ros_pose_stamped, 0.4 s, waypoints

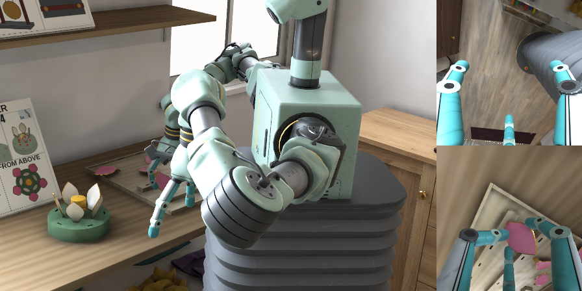R 281 -410 59, 6 -7 -100, 66 -75 9, 43, tips 0 -8 136, 35 19 147, -35 19 147. L 270 266 289, 0 0 -100, 0 -100 0, 142, tips 0 82 147, 71 -41 147, -71 -41 147. Base. Camera 371 1390 862, -11 -93 -35, -99 10 6
right_pose: {position: {x: 0.2809, y: -0.4103, z: 0.0586}, orientation: {x: 0.935, y: 0.352, z: 0.015, w: 0.041}}
right_gripper: {position: 0.0433}
right_thumb: {thumb_x: 0.0000, thumb_y: -0.0085, thumb_z: 0.1361}
right_index: {index_x: 0.0353, index_y: 0.0193, index_z: 0.1474}
right_middle: {middle_x: -0.0354, middle_y: 0.0193, middle_z: 0.1470}
left_pose: {position: {x: 0.2703, y: 0.2661, z: 0.2886}, orientation: {x: -1.000, y: 0.000, z: 0.001, w: 0.000}}
left_gripper: {position: 0.1421}
left_thumb: {thumb_x: 0.0000, thumb_y: 0.0820, thumb_z: 0.1466}
left_index: {index_x: 0.0711, index_y: -0.0410, index_z: 0.1465}
left_middle: {middle_x: -0.0711, middle_y: -0.0410, middle_z: 0.1465}
base: {forward: 0.0000, left: 0.0000, turn_left: 0.000}

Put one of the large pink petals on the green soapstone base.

right_pose: {position: {x: 0.2807, y: -0.4103, z: 0.0680}, orientation: {x: 0.935, y: 0.352, z: 0.015, w: 0.040}}
right_gripper: {position: 0.0285}
right_thumb: {thumb_x: 0.0000, thumb_y: -0.0083, thumb_z: 0.1360}
right_index: {index_x: 0.0309, index_y: 0.0177, index_z: 0.1467}
right_middle: {middle_x: -0.0310, middle_y: 0.0178, middle_z: 0.1466}
left_pose: {position: {x: 0.2704, y: 0.2660, z: 0.2886}, orientation: {x: -1.000, y: 0.000, z: 0.001, w: 0.000}}
